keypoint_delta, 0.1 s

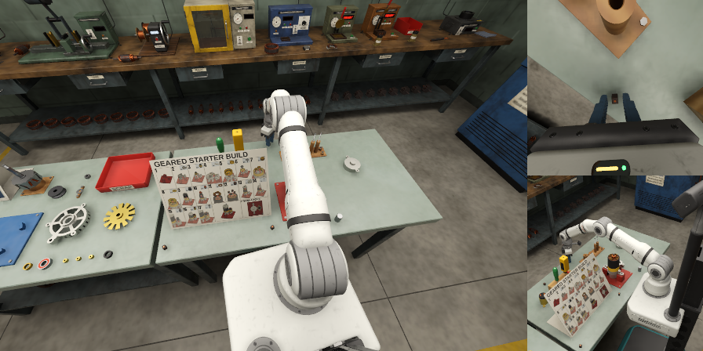R 34 753 800, 0 100 0, -55 -1 -83, 27. Base. Head -15 53. Camera 782, 0 80 60, 100 0 0

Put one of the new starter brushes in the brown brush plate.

R500506500500501500500501500 B500500500 E500500
